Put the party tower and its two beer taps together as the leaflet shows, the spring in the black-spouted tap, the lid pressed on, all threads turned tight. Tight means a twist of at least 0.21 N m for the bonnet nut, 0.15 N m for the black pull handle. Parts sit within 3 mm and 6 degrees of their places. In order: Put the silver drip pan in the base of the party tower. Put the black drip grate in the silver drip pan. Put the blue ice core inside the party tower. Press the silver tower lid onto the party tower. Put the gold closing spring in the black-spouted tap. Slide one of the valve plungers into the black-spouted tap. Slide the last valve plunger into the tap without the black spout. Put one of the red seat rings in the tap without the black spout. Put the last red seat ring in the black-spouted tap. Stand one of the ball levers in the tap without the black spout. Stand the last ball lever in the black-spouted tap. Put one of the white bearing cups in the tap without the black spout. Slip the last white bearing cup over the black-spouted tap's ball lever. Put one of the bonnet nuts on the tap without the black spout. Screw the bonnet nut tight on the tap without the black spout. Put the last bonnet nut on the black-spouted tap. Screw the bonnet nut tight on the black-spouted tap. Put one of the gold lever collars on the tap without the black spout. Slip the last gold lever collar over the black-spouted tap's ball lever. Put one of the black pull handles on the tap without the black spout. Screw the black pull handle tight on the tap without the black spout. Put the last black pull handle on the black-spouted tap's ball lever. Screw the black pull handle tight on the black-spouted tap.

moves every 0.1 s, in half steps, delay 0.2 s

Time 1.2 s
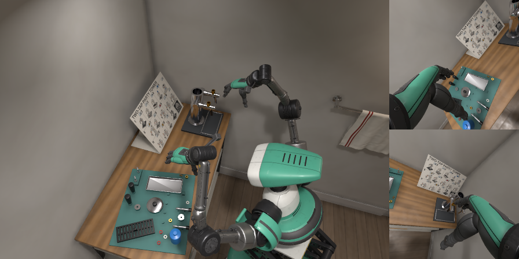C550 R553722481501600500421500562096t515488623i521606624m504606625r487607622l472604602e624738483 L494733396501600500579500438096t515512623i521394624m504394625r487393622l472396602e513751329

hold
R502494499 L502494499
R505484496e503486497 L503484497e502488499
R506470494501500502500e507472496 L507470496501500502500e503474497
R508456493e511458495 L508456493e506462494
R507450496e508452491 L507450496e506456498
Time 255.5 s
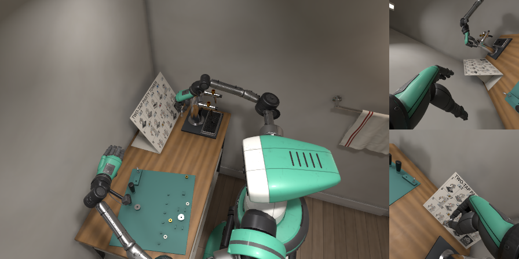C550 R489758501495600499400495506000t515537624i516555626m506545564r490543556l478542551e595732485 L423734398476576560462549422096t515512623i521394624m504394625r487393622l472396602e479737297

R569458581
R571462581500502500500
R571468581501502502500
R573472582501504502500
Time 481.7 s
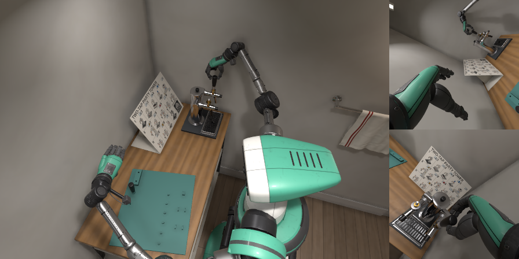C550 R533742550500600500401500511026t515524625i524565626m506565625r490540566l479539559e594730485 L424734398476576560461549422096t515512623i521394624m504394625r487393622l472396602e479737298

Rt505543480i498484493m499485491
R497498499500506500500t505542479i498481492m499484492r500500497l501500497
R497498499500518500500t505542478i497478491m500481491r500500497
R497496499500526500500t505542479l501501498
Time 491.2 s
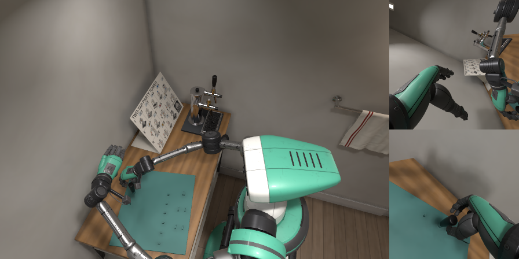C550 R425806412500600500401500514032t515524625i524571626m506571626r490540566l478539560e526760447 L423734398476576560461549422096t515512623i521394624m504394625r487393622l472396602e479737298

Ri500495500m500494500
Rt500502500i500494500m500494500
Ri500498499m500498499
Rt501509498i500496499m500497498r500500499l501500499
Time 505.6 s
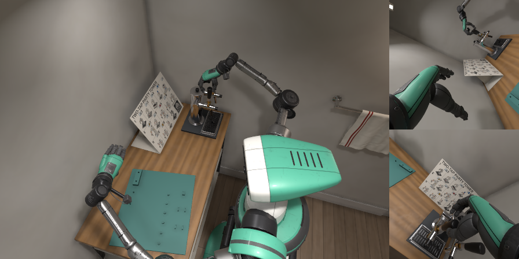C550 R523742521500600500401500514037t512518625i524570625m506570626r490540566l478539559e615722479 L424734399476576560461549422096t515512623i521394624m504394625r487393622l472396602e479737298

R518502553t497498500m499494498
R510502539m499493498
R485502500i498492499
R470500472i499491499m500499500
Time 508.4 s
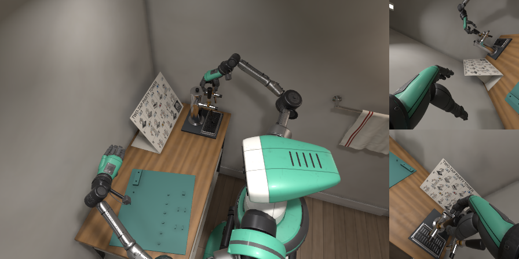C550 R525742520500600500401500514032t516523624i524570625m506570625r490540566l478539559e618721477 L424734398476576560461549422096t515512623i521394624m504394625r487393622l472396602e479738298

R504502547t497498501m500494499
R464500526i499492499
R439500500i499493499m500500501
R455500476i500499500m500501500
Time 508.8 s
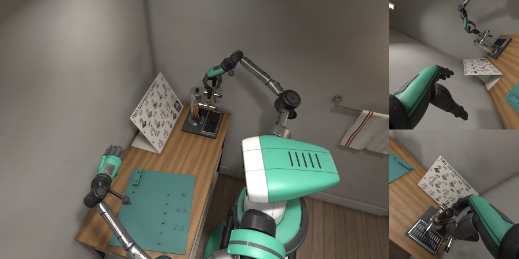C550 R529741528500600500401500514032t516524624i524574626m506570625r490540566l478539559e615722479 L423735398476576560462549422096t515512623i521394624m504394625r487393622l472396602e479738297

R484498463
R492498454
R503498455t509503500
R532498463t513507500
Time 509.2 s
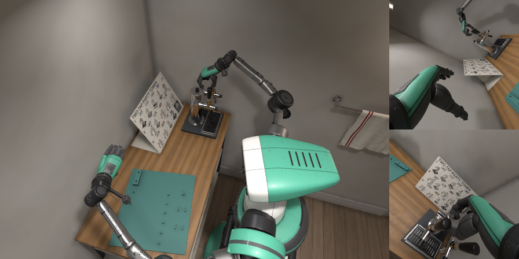C550 R521742526500600500401500514033t508521624i524569625m506570625r490540566l478539559e609724481 L423735399476576560461549422096t515512623i521394624m504394625r487393622l472396602e479738298

R552498484t514512499
R541498517t505506499
R521500542t499501500
R517502554t496498500m499494498
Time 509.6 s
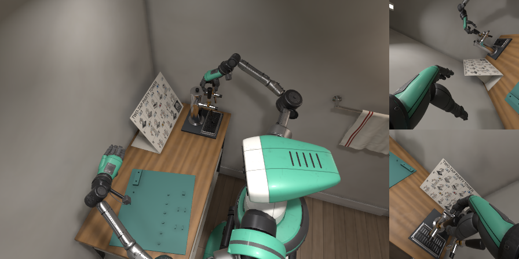C550 R525742520500600500401500514032t516522625i524569625m506570625r490540566l478539559e618720477 L424734398476576560461549422096t515512623i521394624m504394625r487393622l472396602e479738298

R504502547m499493498
R466502525i498493499m500498500
R441500499i499493499
R455500476i500499500m500501501
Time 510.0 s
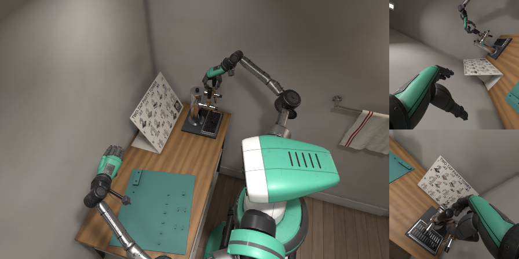C550 R529741528500600500401500514032t516524624i524574626m506570625r490540566l478539559e615722479 L423735398476576560462549422096t515512623i521394624m504394625r487393622l472396602e479738297

R482498464m500501500
R492498454
R503498455t508504501i500501500
R533498465t513509501
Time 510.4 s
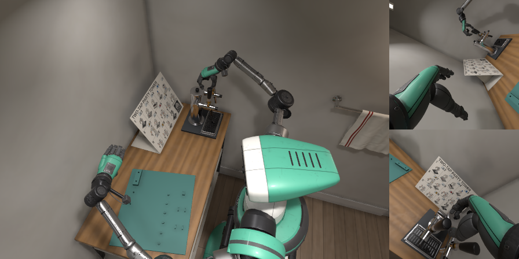C550 R521742526500600500401500514034t508520624i524569625m506570625r490540566l478539559e610724481 L423735399476576560461549422096t515512623i521394624m504394625r487393622l472396602e479738298

R550498487500500500500t513513500
R541500517t505506499
R521500540t499500500
R517502554t496498500m499494499
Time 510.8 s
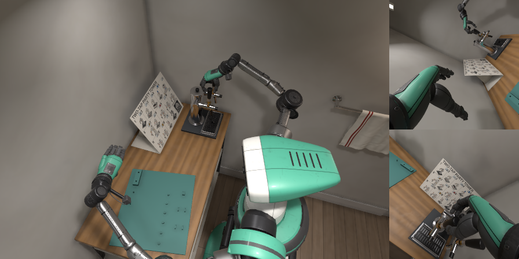C550 R526741520500600500401500514031t517524625i524570625m506572626r490540566l478539559e618720477 L423735398476576560462549422096t515512623i521394624m504394625r487393622l472396602e479738298

R504502547m499493498
R466500525i498492499m500497500
R441500499i499493499m501500500
R455500476t500499500i500499500
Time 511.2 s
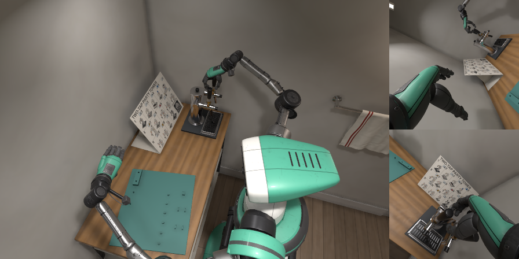C550 R529741527500600500401500513033t516525625i525576626m506570625r490540566l478539559e615721479 L423735398476576560462549422096t515512623i521394624m504394625r487393622l472396602e479738297

R482498464m500501500
R492498454t503502500
R496498461t509503500
R516498483t515504501
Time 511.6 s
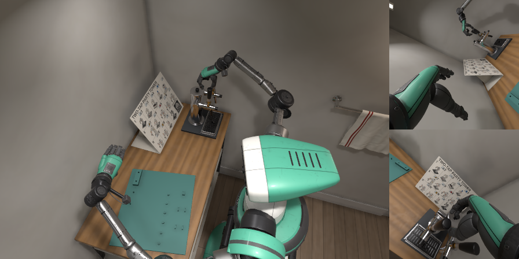C550 R521742526500600500401500514033t508521624i524569625m507570625r490540566l478539559e610724481 L423735399476576560461549422096t515512623i521394624m504394625r487393622l472396602e479738298

R527496500t520506501
R521496502t518508500
Rt510507499
Rt505505499
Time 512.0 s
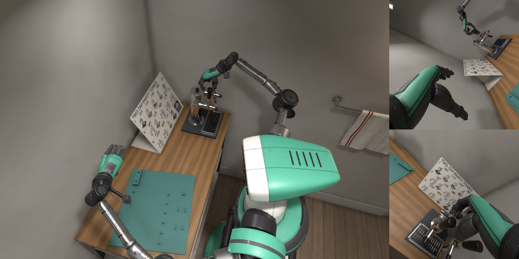C550 R523742524500600500401500513035t510519624i524569625m506570625r490540566l478539559e614722479 L424734399476576560461549422096t515512623i521394624m504394625r487393622l472396602e479738298

Rt501503499
R501500502t498502500
Rt497501500
Rt495501500
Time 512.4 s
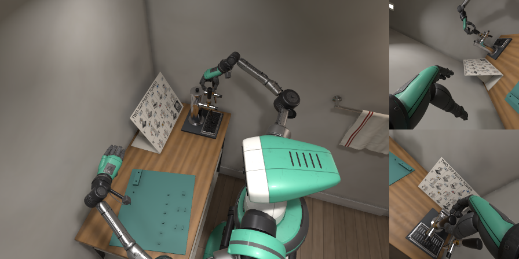C550 R525742524500600500401500514028t524526624i524569626m506570625r490540566l478539559e614721479 L424734398476576560461549422096t515512623i521394624m504394625r487393622l472396602e479738297

Rt494501500
R499500503500496500500t493500500
R500500500500484500500t493500500
R500502500500474500500t494501500
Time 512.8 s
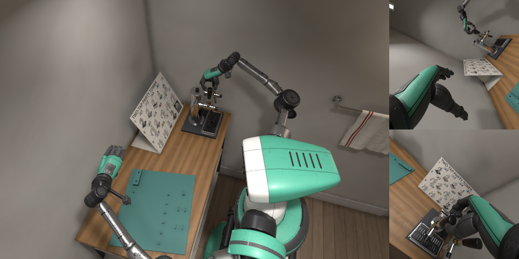C550 R525741523500600500401500514029t521525624i524569625m506570625r490540566l478539559e614721479 L424734398476576560461549422096t515512623i521394624m504394625r487393622l472396602e479738298

R500504500500470500500
R497504499500470500500t498501500
R499502498500472500500
R499500498500476500500t500500499
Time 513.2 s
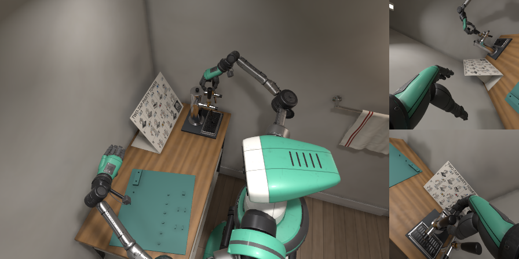C550 R525742524500600500400500501030t514525624i524569626m506570625r490540566l478539559e612723480 L424734398476576560461549422096t515512623i521394624m504394625r487393622l472396602e479738298

R500500500t501500499
hold
Rt501500500
Rt501500500
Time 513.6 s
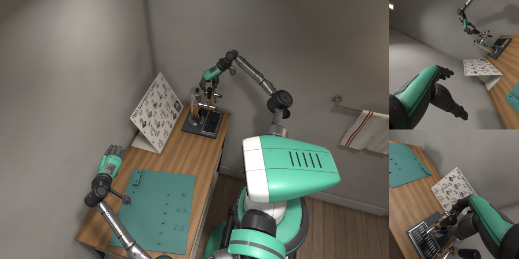C550 R525742524500600500402500483030t513524624i524569626m506570625r490540566l478539559e608725482 L424734398476576560461549422096t515512623i521394624m504394625r487393622l472396602e479738298

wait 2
Rt501503501i500495500m500496500
Rt501509501i500490500m500490500
Ri500489500m500489500
Rt501508498i499498499m500499499r500500499l501500499
Rt503524491i498491496m499494495r500500497l501501498
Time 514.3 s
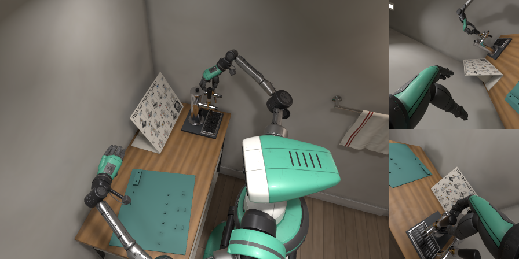C550 R525742524500600500401500483028t514524624i524567626m506568625r490540566l478539559e608725482 L423734398476576560461549422096t515512623i521394624m504394625r487393622l472396602e479738298

Rt505539481i497484492m499487491l501500497
R499500498500504500500t506542478i497480491m499484491r500500497
R497498499500514500500t506543478i496475490m499481491r500500497l501500498
R497498499500524500500l501500498
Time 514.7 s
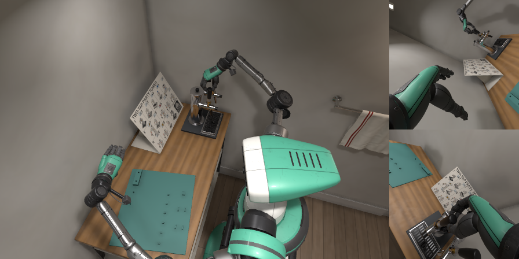C550 R525742524500600500401500483020t515528624i524564625m506563624r490540564l479539558e608725482 L424734398476576560461549422096t515512623i521394624m504394625r487393622l472396602e479738298

R498498501501530502500i498475490r500500497l500500498
R497498503501530502500t507543477l500500498
R497498503500530500500
R498498501500530500500t506543477m503486493r500501497l500501498
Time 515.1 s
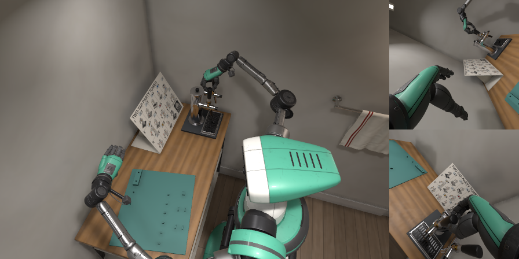C550 R525742523500600500400500497018t513529624i520564625m502561623r490540561l479539555e612723480 L424734398476576560461549422096t515512623i521394624m504394625r487393622l472396602e479738298

R497498499501530502500e517494493
R497496499501530502500
R495498497500530500500t507542478i493476489r500501498l500501499
R496498499500530500500
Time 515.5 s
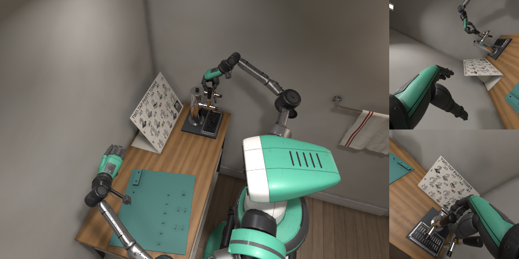C550 R526743524500600500401500515016t514530624i527563625m503559623r490541558l479540553e616721478 L424734399476576560461549422096t515512623i521394624m504394625r487393622l472396602e479737298

R496496499500530500500t509540479i491478490r500501499l500501499
R495496497500530500500t510538481m500487494r500502499l500501499
R497496499500530500500t512537482i489480491
R498496501501530502500
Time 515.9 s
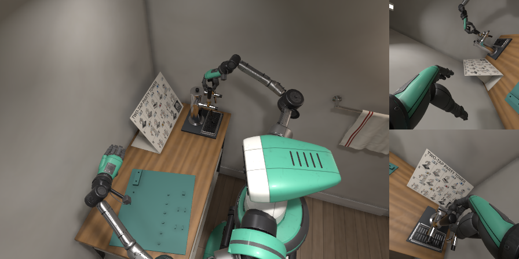C550 R526743524500600500406500535013t510531623i532559624m505559623r490542556l478541552e618719477 L424734398476576560461549422096t515512623i521394624m504394625r487393622l472396602e479737298

R498496501501530502500t514538481
R498496501500528500500
R498496501500520500500t516539481i495477490
R498496501500514500500
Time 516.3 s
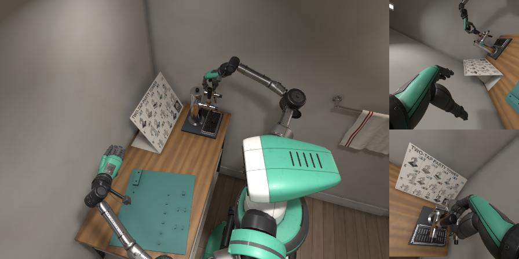C550 R526743524500600500417500556015t508531623i525562625m504560624r490543556l478542551e619717476 L424734398476576560461549422096t515512623i521394624m504394625r487393622l472396602e479737298

R499496503500512500500
R500500500500500500500t517540480i497476489m501486493
hold
hold
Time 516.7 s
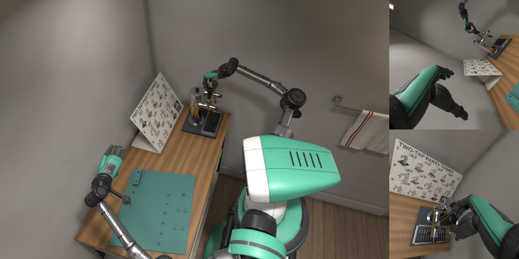C550 R526743524500600500424500564016t508530623i522563625m504559623r490543556l478542551e619716475 L424734398476576560461549422096t515512623i521394624m504394625r487393622l472396602e479737298

Rt515540479i493473487m501490495
hold
Rt514538481m500493497
R492498494500502500500t513537481i496473488m500494497
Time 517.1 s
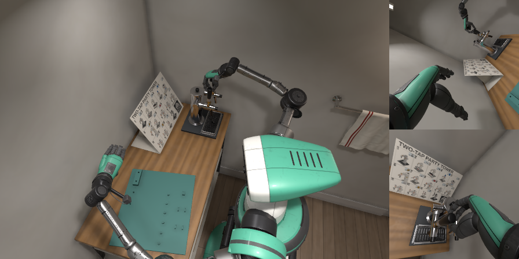C550 R526743524500600500422500563013t512531623i527564625m505556622r490543556l478542551e620716475 L424734399476576560461549422096t515512623i521394624m504394625r487393622l472396602e479737298

R492496496500508500500
R492496496500510500500t513538480i499473489m500493497
R492496496501512502500t513541478i503475490m500492497
R490496495
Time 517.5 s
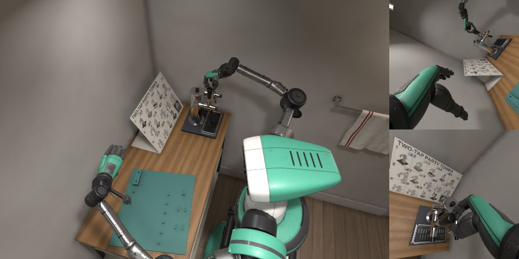C550 R527743525500600500424500565013t513531623i516564625m505556622r490543556l478542551e619716475 L424734399476576560461549422096t515512623i521394624m504394625r487393622l472396602e479737298

Rt512541477m501496498
hold
Rt512540479m501497499
hold
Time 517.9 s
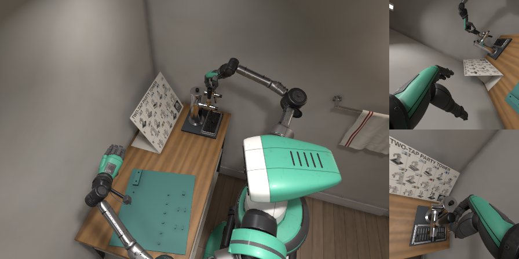C550 R527743525500600500427500569011t513532623i516563625m505553621r490543556l478542551e620716475 L424734399476576560461549422096t515512623i521394624m504394625r487393622l472396602e479737298

hold
R495500497500500500500t511539479i504475489
hold
R495498497
hold
Rt509538480i503474489m500497499
R497500499500500500500
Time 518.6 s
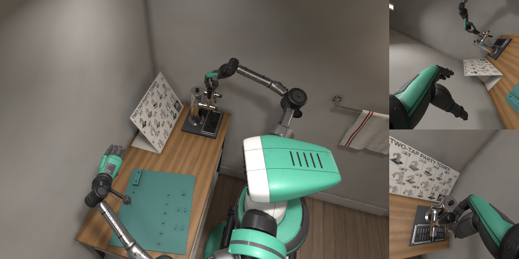C550 R527743525500600500427500569011t514532623i516563625m505554622r490543556l478542551e620715475 L424734398476576560461549422096t515512623i521394624m504394625r487393622l472396602e479737297

Rt508537481i501475489m500492494
Rt509533482i492474488
Rt510535481i488476491m499489494
hold
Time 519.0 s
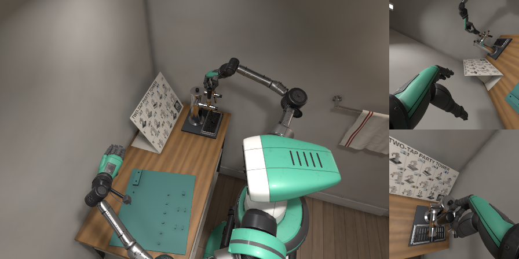C550 R527743526500600500427500569003t511538621i531563625m505551621r490543556l478542551e620715475 L424734399476576560461549422096t515512623i521394624m504394625r487393622l472396602e479737298

Rt511533482i498474490m498490496
Rt511531481
Rt511531482i495476491
Rt510525486i498478491m499492496r500499501l500500501
